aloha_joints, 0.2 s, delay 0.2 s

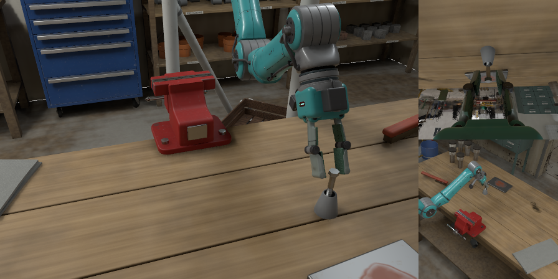R joints -35 44 79 4 -91 -7, 959 482 85, 39 35 -85, -69 73 -1, 32. Camera 1485 531 441, -75 -40 -53, -47 89 0
[-0.614, 0.765, 1.375, 0.064, -1.587, -0.126, 0.33]

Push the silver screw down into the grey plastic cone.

[-0.612, 0.765, 1.437, 0.066, -1.651, -0.124, 0.60]
